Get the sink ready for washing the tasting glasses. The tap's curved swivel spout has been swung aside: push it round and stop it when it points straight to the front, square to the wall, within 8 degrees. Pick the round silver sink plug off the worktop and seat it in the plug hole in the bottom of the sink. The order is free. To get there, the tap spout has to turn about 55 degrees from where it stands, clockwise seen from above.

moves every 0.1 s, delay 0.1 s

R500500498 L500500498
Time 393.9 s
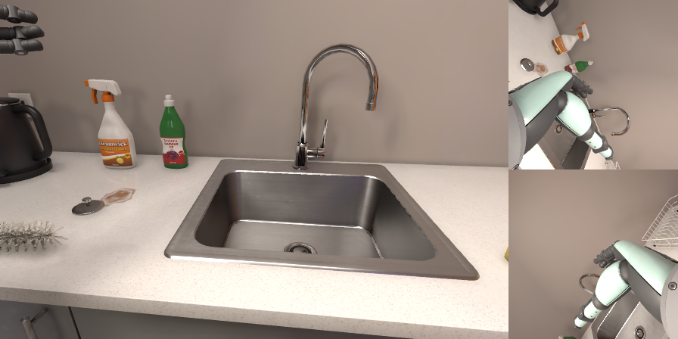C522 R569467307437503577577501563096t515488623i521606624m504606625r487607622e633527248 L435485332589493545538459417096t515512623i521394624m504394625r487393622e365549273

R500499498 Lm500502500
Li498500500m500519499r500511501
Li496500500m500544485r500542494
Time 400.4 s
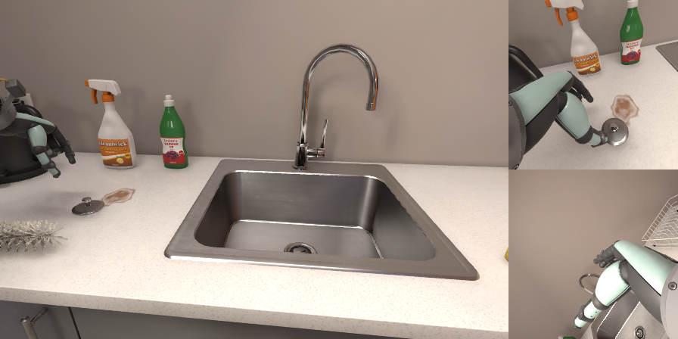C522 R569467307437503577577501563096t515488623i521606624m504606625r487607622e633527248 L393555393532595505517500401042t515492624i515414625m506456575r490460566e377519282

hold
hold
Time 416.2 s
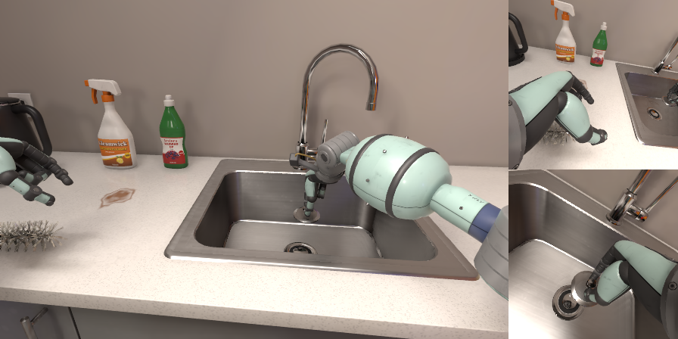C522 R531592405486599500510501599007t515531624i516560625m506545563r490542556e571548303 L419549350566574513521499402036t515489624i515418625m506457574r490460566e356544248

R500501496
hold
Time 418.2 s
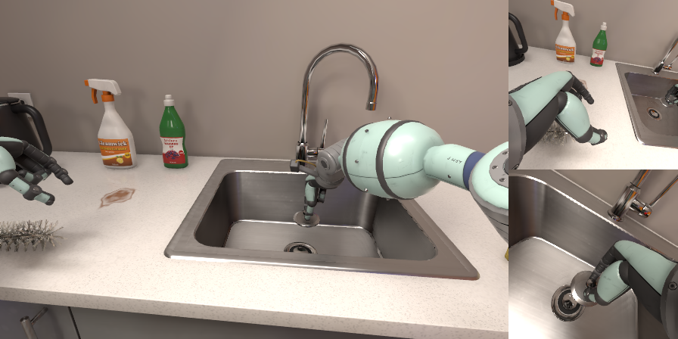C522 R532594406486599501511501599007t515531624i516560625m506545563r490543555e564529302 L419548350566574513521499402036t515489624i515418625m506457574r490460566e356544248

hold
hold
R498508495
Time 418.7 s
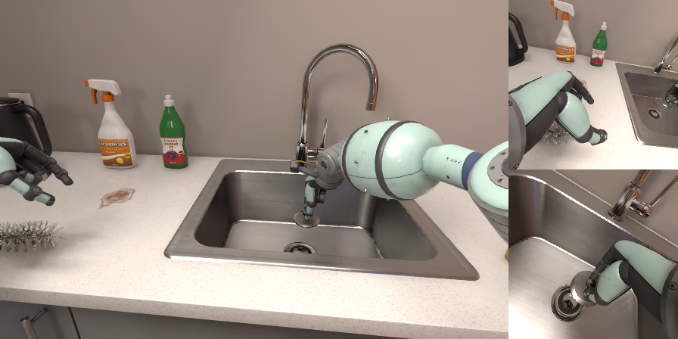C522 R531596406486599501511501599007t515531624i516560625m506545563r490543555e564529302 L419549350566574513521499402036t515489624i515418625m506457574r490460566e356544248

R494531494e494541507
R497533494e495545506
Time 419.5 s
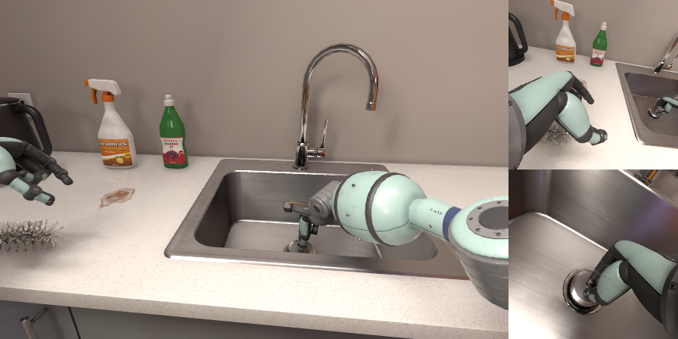C522 R529618405486599500511501599007t515531624i516560625m506545563r490543555e565546304 L419548350566574513521499402036t515489624i515418625m506457574r490460566e356544248

hold
hold
R499500494
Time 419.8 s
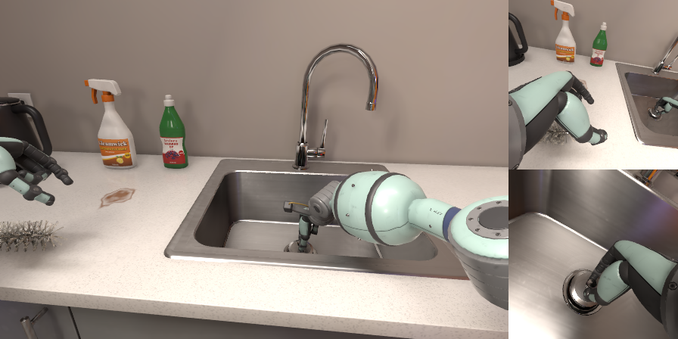C522 R529618405486599500511501599007t515531624i516560625m506545563r490543555e564546304 L419548350566574513521499402036t515489624i515418625m506457574r490460566e356544248

R499503494
R500505494
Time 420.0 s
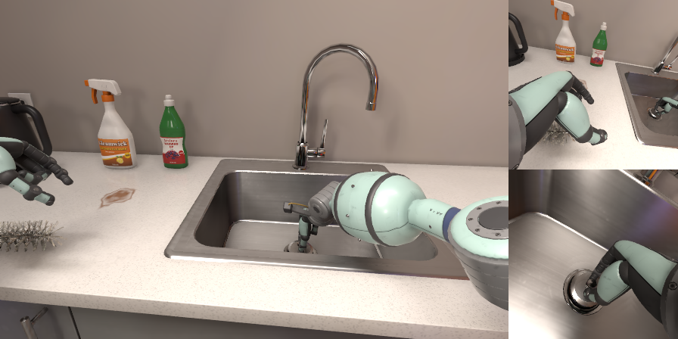C522 R529618405486599500511501599007t515531624i516560625m506545563r490543555e565546304 L419549350566574513521499402036t515489624i515418625m506457574r490460566e356544248

R500505495
R500505495
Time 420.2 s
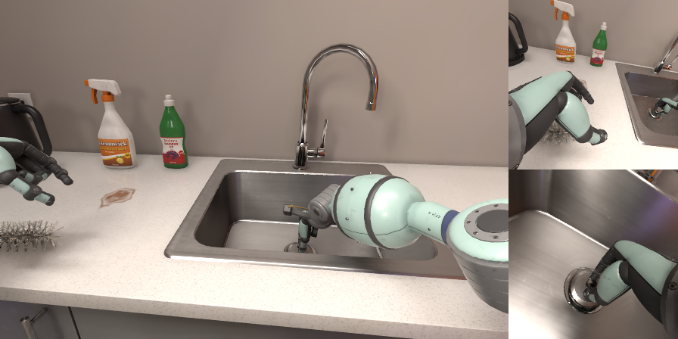C522 R529620405486599500511501599007t515531624i516560625m506545563r490543555e564547304 L419549350566574513521499402036t515489624i515418625m506457574r490460566e356544248

R500507494
R500509494
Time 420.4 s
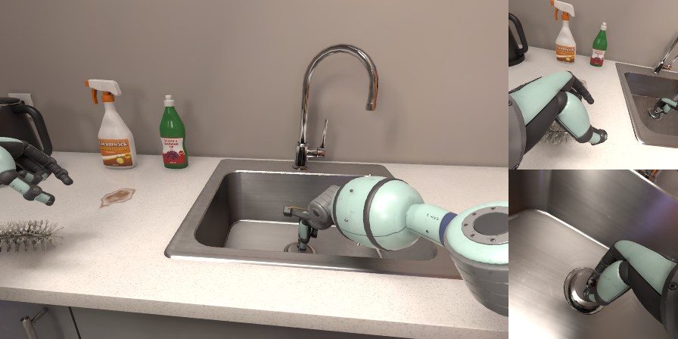C522 R529620405486599501511501599006t516531624i516560625m506545563r490543555e564548305 L419548350566574513521499402036t515489624i515418625m506457574r490460566e356544249

R500510494
hold
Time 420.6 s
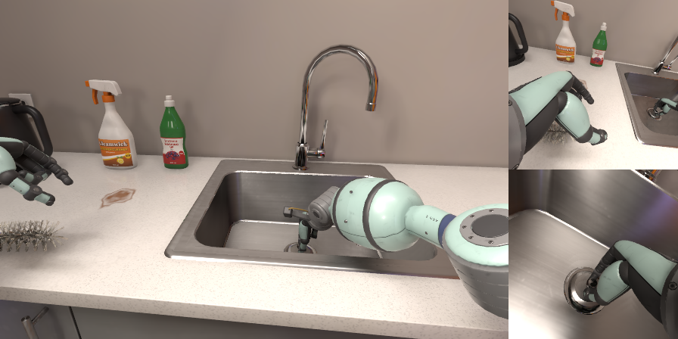C522 R529621406486599501511500599006t516531624i516560625m506545563r490543555e564548305 L419548350566574513521499402036t515489624i515418625m506457574r490460566e356544249

hold
R499505494
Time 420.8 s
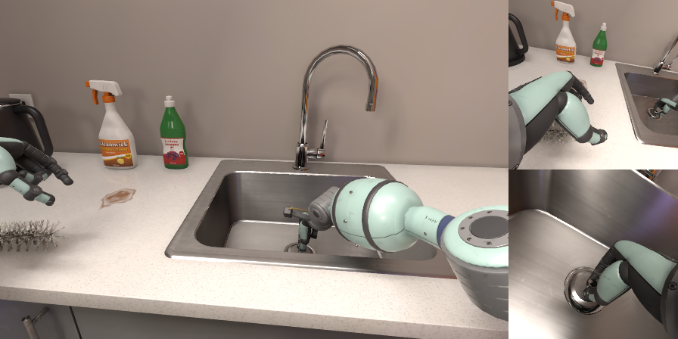C522 R529621406486599501511501599006t516531624i516560625m506545563r490543555e564549305 L419548350566574513521499402036t515489624i515418625m506457574r490460566e356544249

R499501494t500513496i502487496
R499498494
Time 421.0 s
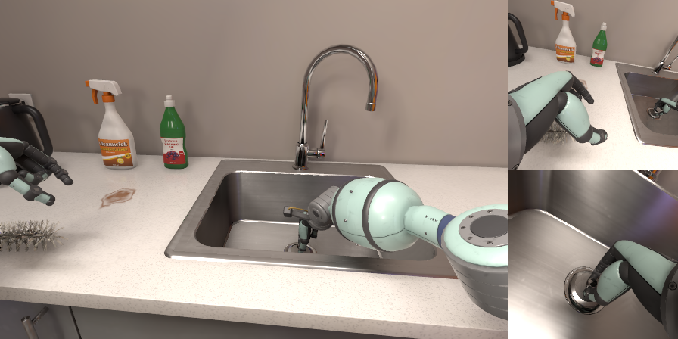C522 R529621406486599501511501599006t516531624i516560625m506545563r490543555e563548305 L419549350566574513521499402036t515489624i515418625m506457574r490460566e356544249

R499496494
R499495494
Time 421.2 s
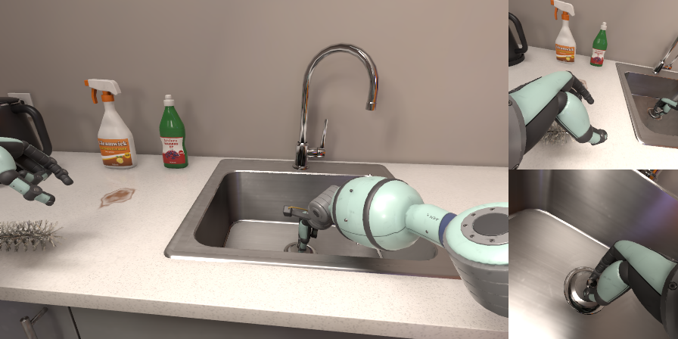C522 R529621405486599500511501599006t516531624i516560625m507545563r490543555e564548304 L419549350566574513521499402036t515489624i515418625m506457574r490460566e356544248

hold
R500496494
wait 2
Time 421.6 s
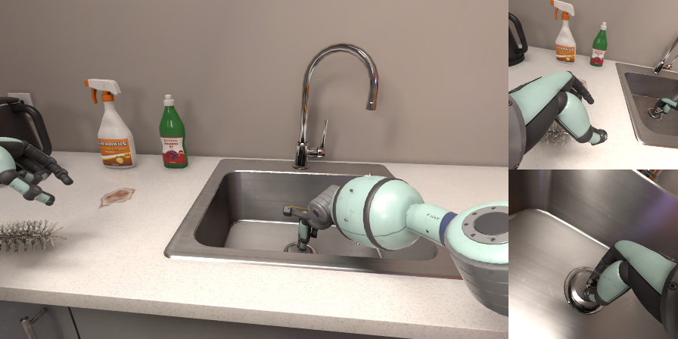C522 R529620405486599500511501599006t516532624i516560625m507545563r490543555e564547304 L419549350566574513521499402036t515489624i515418625m506457574r490460566e356544248

R500497494t500506499i501493498
R500499494t500499500i500499500
Ri500501500
R500496494
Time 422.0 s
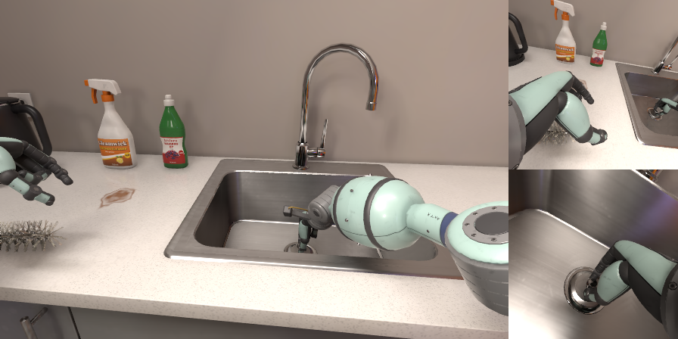C522 R529620405486599501511501599007t516531624i516561625m507545563r490543555e564547304 L419548350566574513521499402036t515489624i515418626m506457574r490460566e356544248

R500485495t500499500i500501500
R500472495
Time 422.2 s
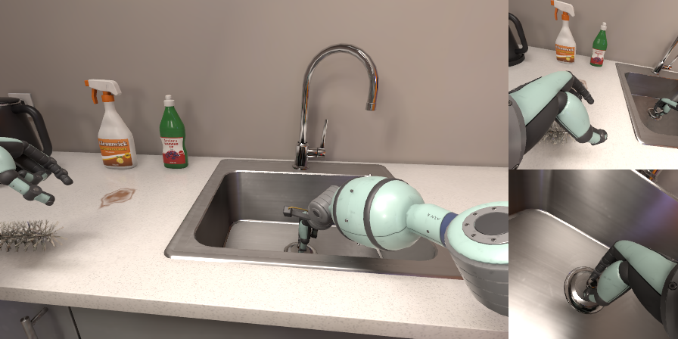C522 R529620405486599500511501599009t516530624i515563626m506545563r490543555e564547304 L419548350566574513521499402036t515489624i515418625m506457574r490460566e356544248

R499458494t500495500i500504499m500500501r500500501
R499450494t500491500i500509500m500500502r500498505
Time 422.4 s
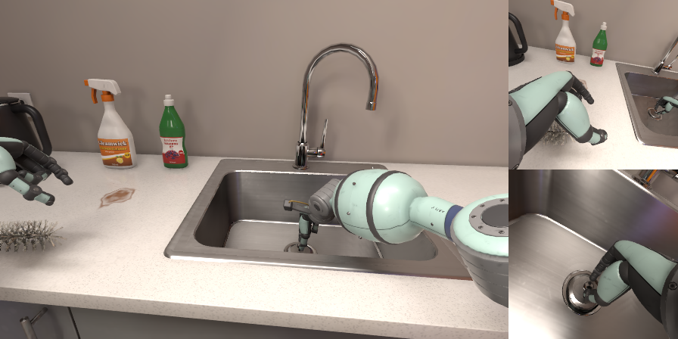C522 R529615405486599500511501599010t515529624i515563626m506545563r490543555e565544304 L419549350566574513521499402036t515489624i515418625m506457574r490460566e356544248

R501447493t500488500i500512500m500499507r500499505
R504448489t500487500i500513500m500500506r500499505
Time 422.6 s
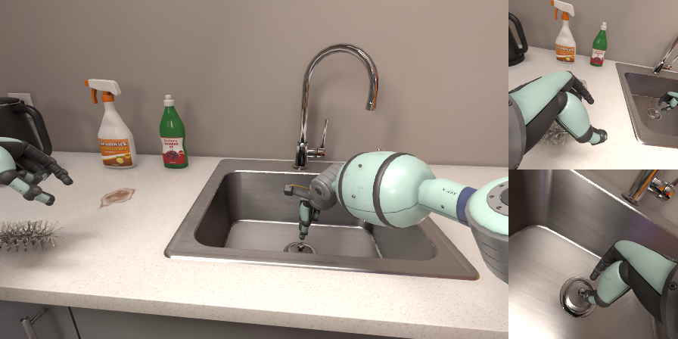C522 R529604405486599501511501599015t515526624i515567625m506545564r490543557e567538303 L419548350566574513521499402036t515489624i515418625m506457574r490460566e356544248

R508449484501502502500t500488500i500512500m500500506r500499505
R512452479503505504500t500488500i500512500m500500505r500499505
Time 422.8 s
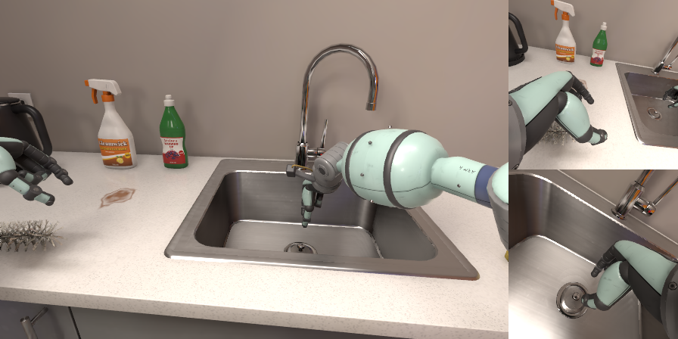C522 R530593403486599501511501599026t515518624i515575625m507544568r490542560e570531302 L419549350566574513521499402036t515489624i515418625m506457574r490460566e356544248

R516456474505508507500t500488500i500511500m500499505r500499504e531478485
R519460470507510510500t500488500i500511500
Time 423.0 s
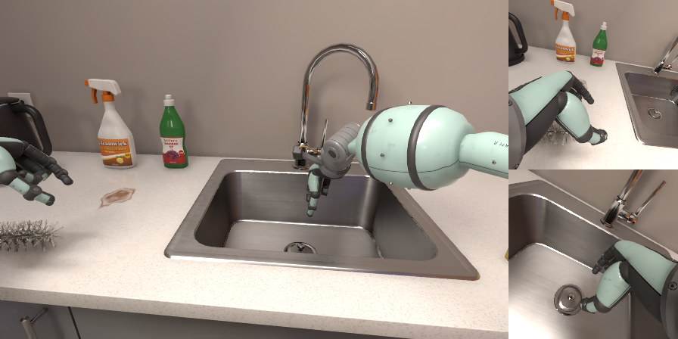C522 R532583399484599503514499599037t515511624i515582625m506544571r490541564e577522298 L419549350566574513521499402036t515489624i515418625m506457574r490460566e356544248

R521464466507511512500t500488500i500511500
R523466464507511513500t500488500i500510500
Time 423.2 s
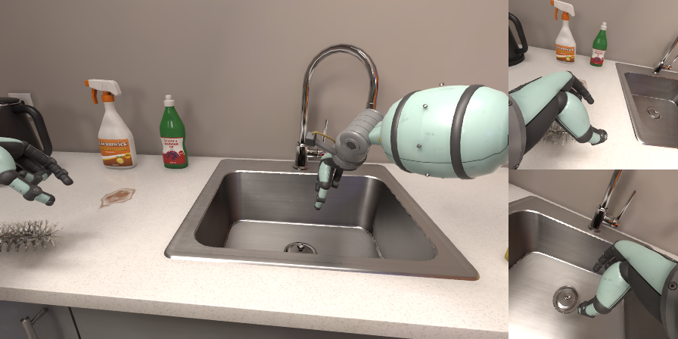C522 R536574394477597510522495597048t515504624i515589625m506544574r490541565e586515292 L419549350566574513521499402036t515489624i515418625m506457574r490460566e356544248

R526465469507512513500t500489499i500510499 L500499498
R528464476506512512500t500492499i500509498
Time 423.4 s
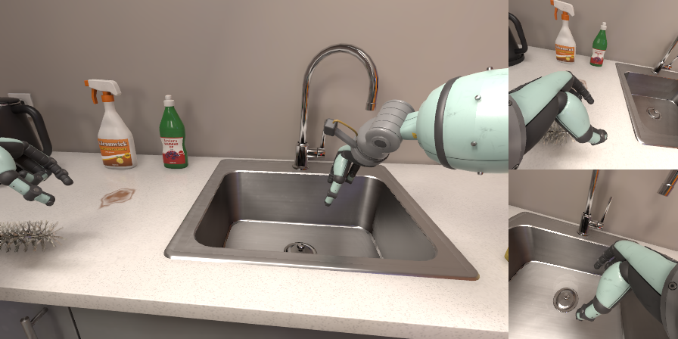C522 R541566386469593518531492595059t515496624i515596625m506544574r490541565e596510284 L419549350566574513521499402036t515489624i515418625m506457574r490460566e356544248

R529462486506511512500
R530460496507511512500
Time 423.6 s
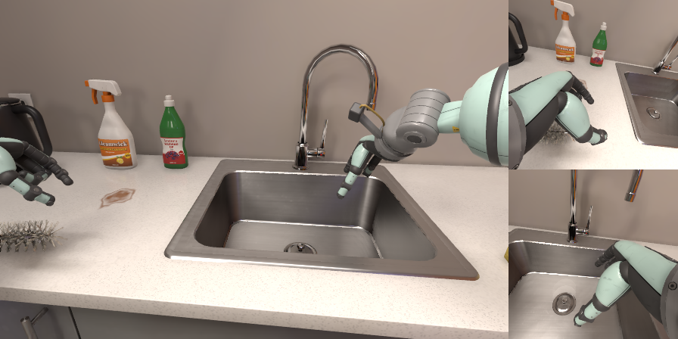C522 R547558382462589526540490591068t515490623i515602625m506544574r490541565e604507276 L419549350566574513521499402036t515489624i515418625m506457574r490460566e356544248

R530460506507511512500
R528462513507511511500e499501501
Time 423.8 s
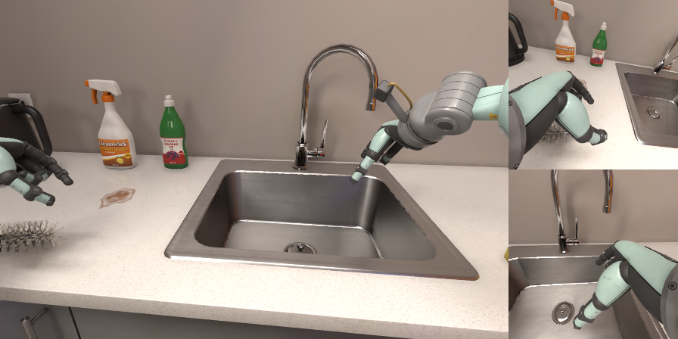C522 R553549381457583534549490587072t515488623i515605624m506544574r490541565e609507271 L419549350566574513521499402036t515489624i515418625m506457574r490460566e356544248

R526464519507512511500
R524465523507512512500
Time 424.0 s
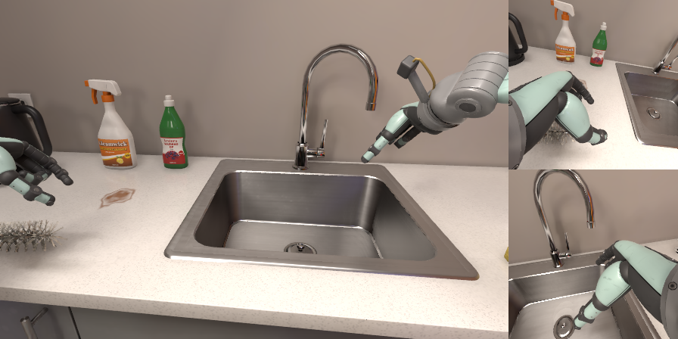C522 R559540385453577542557490582072t515488623i515605623m506544574r490541565e610506269 L419548350566574513521499402036t515489624i515418625m506457574r490460566e356544248

R523467527507511512500
R523470530507511512500
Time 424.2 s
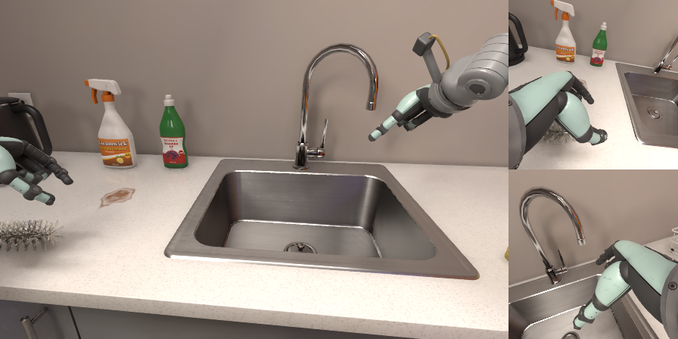C522 R565532390450571550565492576072t515488623i515605623m506544574r490541565e610506270 L419548350566574513521499402036t515489624i515418625m506457574r490460566e356544248

R521472531508512511500
R517474529507511510500
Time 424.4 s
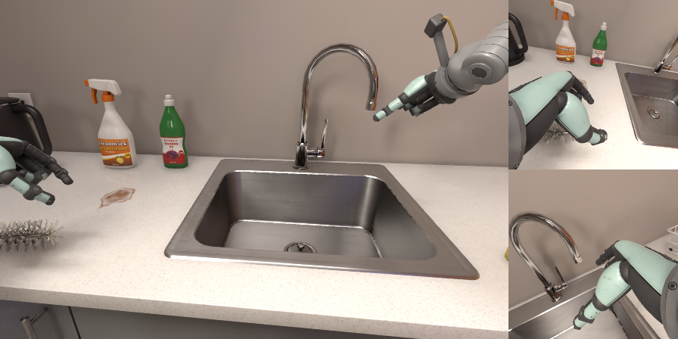C522 R570525398448563558571494570072t515488623i515605623m506544574r490541565e607506272 L419548350566574513521499402036t515489624i515418625m506457574r490460566e356544248

R514479523506509509500
R510485516505507506500
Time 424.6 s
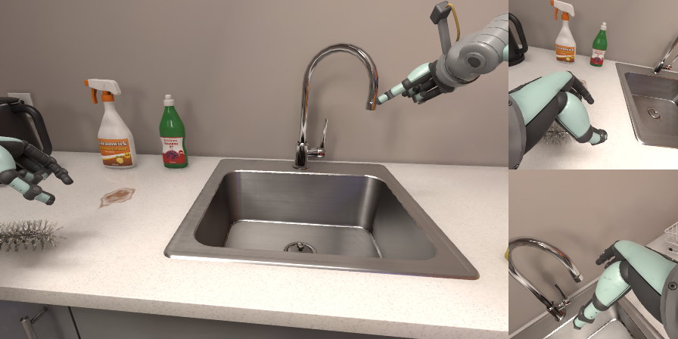C522 R574519405449556565577497563072t515488623i515605623m506544574r490541565e604507276 L419548350566574513521499402036t515489624i515418625m506457574r490460566e356544248

R505491507503504503500
R501497500501501501500
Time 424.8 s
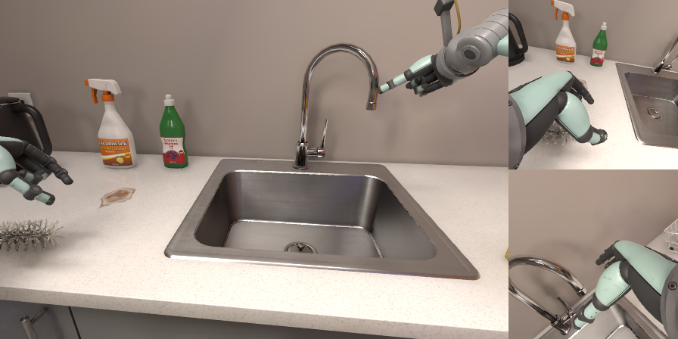C522 R577515410450551570581499559072t515488623i515605623m506544574r490541565e601507279 L419548350566574513521499402036t515489624i515418625m506457574r490460566e356544248

hold
hold
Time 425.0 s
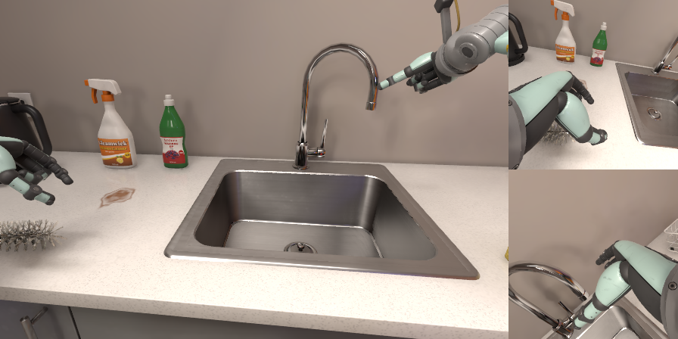C522 R577515411450550571581499558072t515488623i515605623m506544574r490541565e600508280 L419548350566574513521499402036t515489624i515418625m506457574r490460566e356544248

hold
hold
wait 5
